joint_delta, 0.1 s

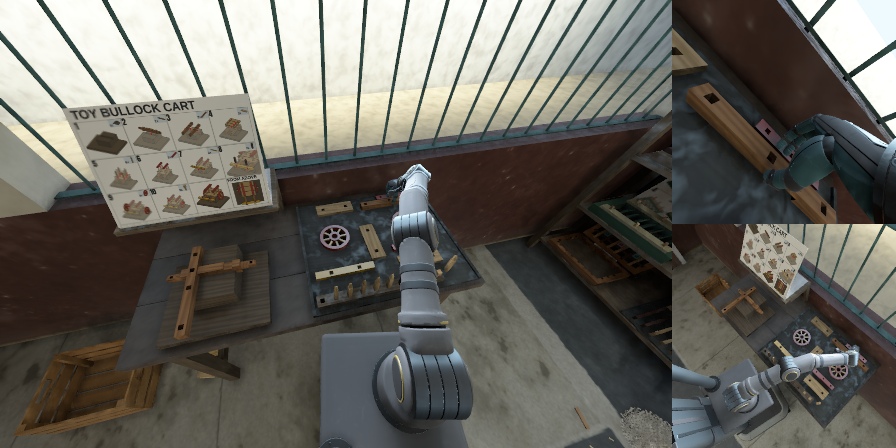R joints 2 70 -30 43 59 44 -51, 703 -95 804, 0 0 -100, 98 20 0, 31, tips 13 17 104, 18 61 105, 3 62 105. Torso joints 479. Base. Camera 18 156 1448, 65 -2 -76, -3 -100 0

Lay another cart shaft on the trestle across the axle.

R502508508502504489489501t500500500i500500500m500500500
